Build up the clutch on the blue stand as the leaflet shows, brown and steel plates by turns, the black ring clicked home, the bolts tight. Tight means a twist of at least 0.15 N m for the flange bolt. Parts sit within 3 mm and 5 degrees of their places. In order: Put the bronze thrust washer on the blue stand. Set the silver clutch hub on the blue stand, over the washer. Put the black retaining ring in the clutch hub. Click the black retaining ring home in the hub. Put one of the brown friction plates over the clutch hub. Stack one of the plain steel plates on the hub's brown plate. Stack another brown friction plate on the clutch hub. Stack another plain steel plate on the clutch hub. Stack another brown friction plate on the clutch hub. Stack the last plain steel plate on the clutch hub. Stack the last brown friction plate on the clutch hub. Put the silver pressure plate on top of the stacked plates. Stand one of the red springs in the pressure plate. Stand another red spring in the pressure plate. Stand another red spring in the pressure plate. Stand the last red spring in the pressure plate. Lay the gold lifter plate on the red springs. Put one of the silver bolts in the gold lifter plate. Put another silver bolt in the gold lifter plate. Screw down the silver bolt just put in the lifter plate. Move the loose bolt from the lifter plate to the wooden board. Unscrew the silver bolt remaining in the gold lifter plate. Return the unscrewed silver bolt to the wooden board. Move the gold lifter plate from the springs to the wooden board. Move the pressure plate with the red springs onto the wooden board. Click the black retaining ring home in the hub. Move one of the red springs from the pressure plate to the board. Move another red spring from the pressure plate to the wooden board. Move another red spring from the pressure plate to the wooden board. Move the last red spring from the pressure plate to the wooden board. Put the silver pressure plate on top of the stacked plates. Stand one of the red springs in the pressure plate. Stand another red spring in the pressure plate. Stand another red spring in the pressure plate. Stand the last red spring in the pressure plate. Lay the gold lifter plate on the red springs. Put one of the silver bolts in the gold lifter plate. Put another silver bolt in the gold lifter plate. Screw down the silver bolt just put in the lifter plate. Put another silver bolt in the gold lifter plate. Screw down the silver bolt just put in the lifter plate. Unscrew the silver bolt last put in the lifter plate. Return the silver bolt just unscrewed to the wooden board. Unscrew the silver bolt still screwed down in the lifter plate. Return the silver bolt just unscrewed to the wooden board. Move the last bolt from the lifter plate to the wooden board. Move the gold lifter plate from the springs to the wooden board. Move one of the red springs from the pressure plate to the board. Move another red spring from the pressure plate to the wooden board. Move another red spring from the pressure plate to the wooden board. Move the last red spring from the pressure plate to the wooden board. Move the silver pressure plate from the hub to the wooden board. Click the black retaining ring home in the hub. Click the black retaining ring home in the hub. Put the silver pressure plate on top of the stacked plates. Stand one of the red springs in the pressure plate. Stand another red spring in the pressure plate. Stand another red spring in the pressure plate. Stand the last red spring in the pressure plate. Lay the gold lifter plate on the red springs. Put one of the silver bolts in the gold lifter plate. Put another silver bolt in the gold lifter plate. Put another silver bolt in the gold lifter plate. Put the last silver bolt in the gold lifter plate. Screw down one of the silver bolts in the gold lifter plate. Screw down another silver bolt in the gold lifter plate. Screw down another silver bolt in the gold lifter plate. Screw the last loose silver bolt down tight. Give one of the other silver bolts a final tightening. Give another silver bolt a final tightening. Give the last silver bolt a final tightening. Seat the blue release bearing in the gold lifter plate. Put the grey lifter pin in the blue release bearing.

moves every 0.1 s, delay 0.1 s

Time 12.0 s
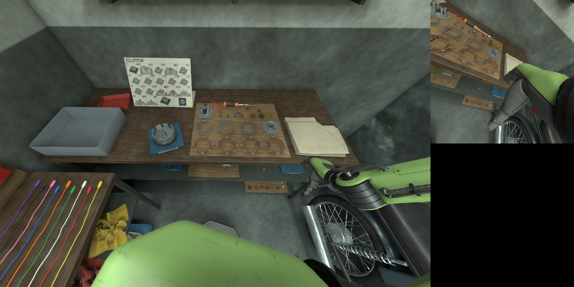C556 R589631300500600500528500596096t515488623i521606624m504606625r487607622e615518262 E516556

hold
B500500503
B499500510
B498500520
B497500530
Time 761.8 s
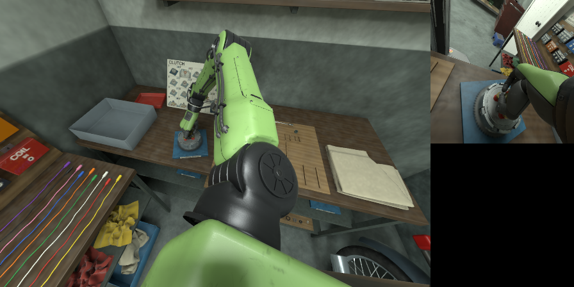C552 R473643373501600504442504418002t518535605i518559608m507544570r490541562e513540355 E434552

Rt499507498i501491497
hold
Rt498507497i501492496
Rt498508496i502492496
Ri503491496
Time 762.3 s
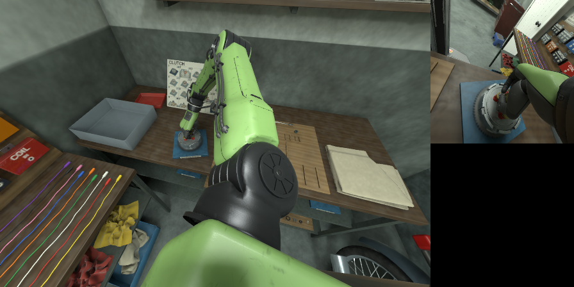C552 R473642373500600504442504418000t517536606i518557608m507544570r490541562e513540355 E434552

Rt498509496
Ri502491496
Rt499510496
Ri499491496
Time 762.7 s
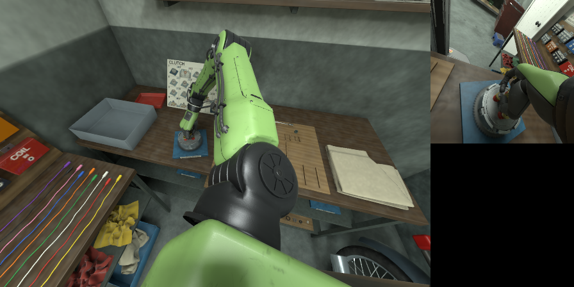C552 R473642373500600504442504418000t513537606i523556608m507544570r490541562e513540355 E434552

Rt498501499i502499499
Rt496498499i503501499
Ri503503499
Rt500497499i501504500
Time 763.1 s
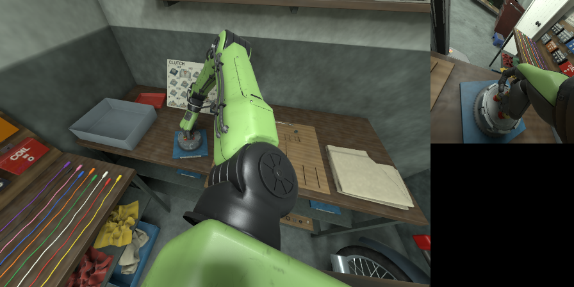C552 R473642373501600504442504418000t509537605i526555607m507544570r490541562e513540355 E434552

Rt505497500i496505500
Rt509497500i492504500
Rt509498500i492503500
Rt505500500i495499500
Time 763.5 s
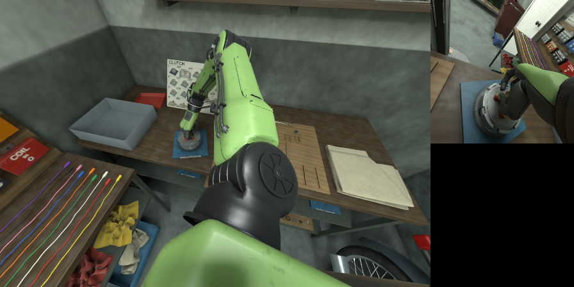C552 R473642373501600504442504418004t515534605i521561607m507544570r490541562e513540355 E434552

Rt502504499i499494499
Rt501508498i501490498
Rt499508498i502490497
hold
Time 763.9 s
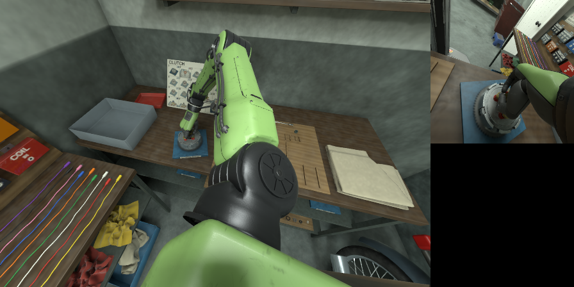C552 R473642373500600504442504418000t519536605i519557608m507544570r490541562e513540355 E434552

Rt498507497
Rt498508496
Ri501492496
Rt498508496i502492496
Rt498509496i502491496
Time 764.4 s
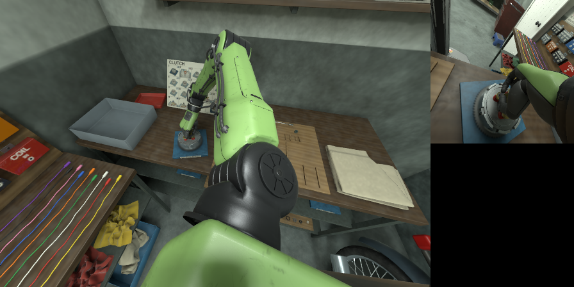C552 R473642373500600504442504418000t516536606i520557608m507544570r490541562e513540355 E434552

hold
Rt499509496i500491496
Rt497501499i502498499
Rt496499499i503500499
